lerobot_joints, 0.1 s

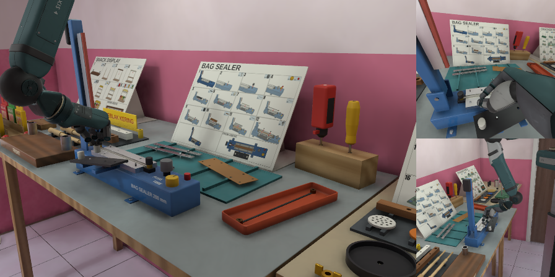R joints 42 88 119 -79 50, 371 -232 902, 60 9 -80, 17 -98 2, 0, tips 15 38 124, 16 54 126, 7 44 69. Torso joints 934. Base. Camera -499 -459 1138, 96 -5 -26, -6 -100 -1
{"j1.pos": 42.1, "j2.pos": 88.5, "j3.pos": 119.0, "j4.pos": -78.9, "j5.pos": 50.5, "grip.pos": 0, "thumb_x.pos": 14.9, "thumb_y.pos": 37.8, "thumb_z.pos": 124.1, "index_x.pos": 16.3, "index_y.pos": 53.6, "index_z.pos": 125.6, "middle_x.pos": 6.6, "middle_y.pos": 43.9, "middle_z.pos": 69.2, "t1.pos": 933.8, "forward.pos": 0.0, "left.pos": 0.0, "turn_left.pos": 0.0}

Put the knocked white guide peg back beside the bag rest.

{"j1.pos": 44.1, "j2.pos": 88.1, "j3.pos": 118.4, "j4.pos": -77.9, "j5.pos": 50.4, "grip.pos": 0, "thumb_x.pos": 15.2, "thumb_y.pos": 41.0, "thumb_z.pos": 123.3, "index_x.pos": 16.4, "index_y.pos": 49.7, "index_z.pos": 124.3, "middle_x.pos": 6.5, "middle_y.pos": 43.8, "middle_z.pos": 69.7, "t1.pos": 933.8, "forward.pos": 0.0, "left.pos": 0.0, "turn_left.pos": 0.0}
